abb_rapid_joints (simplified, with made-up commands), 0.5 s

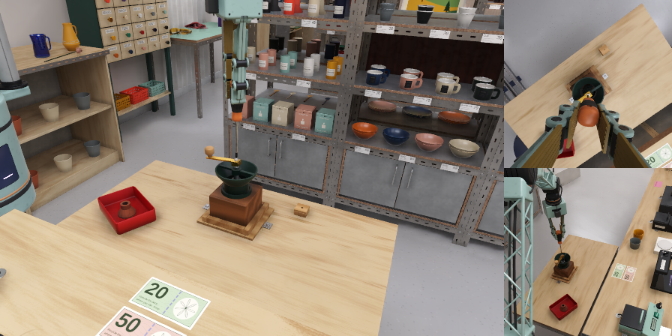R joints -19 33 97 0 50 -29, 772 258 1166, 0 0 -100, 74 -68 0, 31. Torso joints 226. Base. Camera 1168 -457 1417, -38 78 -49, 89 45 2
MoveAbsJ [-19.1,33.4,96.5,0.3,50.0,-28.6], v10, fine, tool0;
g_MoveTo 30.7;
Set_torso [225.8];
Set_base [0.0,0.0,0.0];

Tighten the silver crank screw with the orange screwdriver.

MoveAbsJ [-19.1,33.4,96.5,-0.1,49.9,-74.4], v10, fine, tool0;
g_MoveTo 21.9;
Set_base [-0.1,0.0,0.0];
